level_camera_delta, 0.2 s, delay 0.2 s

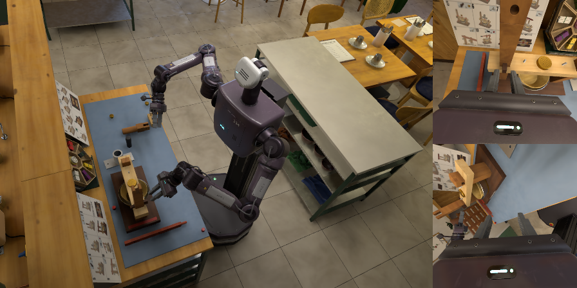R -152 1280 1076, 4 70 -72, 28 68 68, 56. L -124 1272 652, -66 70 -27, -39 -1 92, 24. Base. Camera 1490, 11 79 61, 99 -13 0

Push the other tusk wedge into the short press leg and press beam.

R500500500 L544431517499524523500 B500500500
